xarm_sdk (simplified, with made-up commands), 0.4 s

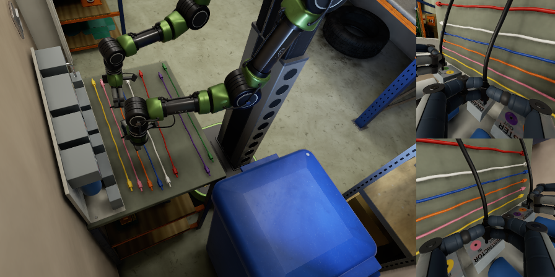R 527 -79 111, 13 57 -81, 10 80 59, 4, tips 0 -10 126, 12 11 131, -12 12 131. L 530 60 112, 11 -58 -81, -8 80 -59, 5, tips 0 10 126, 12 -12 131, -12 -12 131. Base. Camera 640 678 1084, -33 -42 -84, -89 43 14
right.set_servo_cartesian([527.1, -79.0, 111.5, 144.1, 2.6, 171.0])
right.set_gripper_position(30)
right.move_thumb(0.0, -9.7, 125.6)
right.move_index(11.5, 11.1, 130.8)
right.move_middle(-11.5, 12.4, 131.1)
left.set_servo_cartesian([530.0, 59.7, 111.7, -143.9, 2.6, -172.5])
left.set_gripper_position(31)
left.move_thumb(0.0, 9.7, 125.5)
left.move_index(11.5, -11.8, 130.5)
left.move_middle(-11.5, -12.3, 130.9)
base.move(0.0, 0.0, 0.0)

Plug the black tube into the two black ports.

right.set_servo_cartesian([560.3, -44.1, 48.8, 142.9, 7.3, 177.7])
right.set_gripper_position(0)
right.move_thumb(0.0, 9.1, 110.7)
right.move_index(11.5, -8.6, 116.9)
right.move_middle(-11.5, -8.6, 117.1)
left.set_servo_cartesian([560.8, 26.9, 49.0, -142.6, 7.9, -180.3])
left.set_gripper_position(0)
left.move_thumb(0.0, -10.3, 110.5)
left.move_index(11.5, 7.4, 117.8)
left.move_middle(-11.5, 7.4, 117.7)
